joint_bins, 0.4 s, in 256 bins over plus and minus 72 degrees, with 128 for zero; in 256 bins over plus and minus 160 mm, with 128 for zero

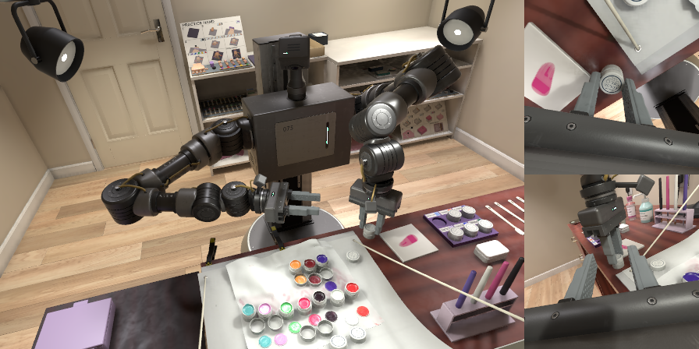R joints 79 64 -85 140 1 -13 -96, 457 -105 97, 45 89 0, 89 -45 -2, 42. L joints 128 0 -115 89 -66 38 125, 514 25 28, 0 0 -100, -80 -60 0, 30. Torso joints 397. Base. Camera 1029 -355 623, -81 17 -57, 26 96 -8

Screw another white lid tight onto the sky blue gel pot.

128 128 128 128 128 128 128 96 135 125 115 131 145 134 54 2 128 128 128 128
